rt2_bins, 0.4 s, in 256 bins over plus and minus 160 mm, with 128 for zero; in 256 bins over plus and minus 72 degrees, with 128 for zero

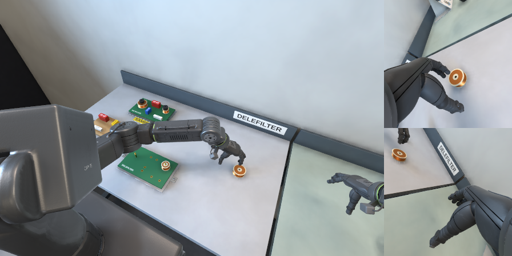R 525 -474 152, 0 0 -100, 87 50 0, 81, tips 13 -10 103, 18 89 104, 3 90 105, -11 90 102, -24 88 86. L 536 -121 73, -1 1 -100, -50 86 1, 67, tips 13 1 105, 20 -79 105, 5 -79 106, -8 -34 56, -18 -33 50. Base. Camera 63 -176 731, 62 30 -72, 46 -89 2

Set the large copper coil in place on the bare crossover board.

0 128 128 128 128 128 128 0 128 128 128 128 128 128 128 128 128 128 128 128 128 128 128 137 110 125 128 128 128 43 128 128 128 128 128 128 128 128 128 128 128 128 128 128 128 128 128 128
